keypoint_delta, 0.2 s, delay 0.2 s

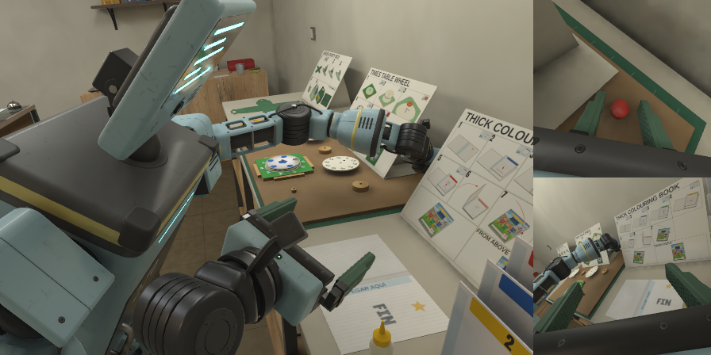R 48 259 381, 64 14 75, 69 33 -65, 110. L 458 478 991, 57 66 49, 66 -1 -75, 44. Base. Camera 520, -4 42 91, 100 9 0

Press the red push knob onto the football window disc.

R500500500 L500512500 B500500500
